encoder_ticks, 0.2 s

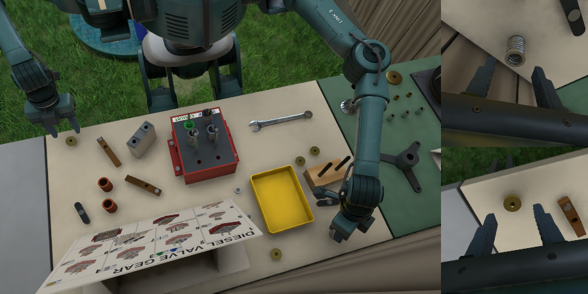R joints 82 127 -109 143 -111 62 -160, 186 -421 59, 16 0 -99, 1 100 0, 52. L joints 84 23 -96 51 -102 72 -119, 660 239 69, 23 12 -97, -50 87 -1, 52. Torso joints 396. Base. Camera 711 -156 881, -40 16 -90, 28 96 5
2986,3498,803,3670,782,2756,222,52,3007,2312,956,2624,889,2871,690,52,396,0,0,2048

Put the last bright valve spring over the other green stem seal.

2986,3499,803,3670,782,2756,222,52,2980,2294,952,2590,884,2842,680,52,396,0,0,2048
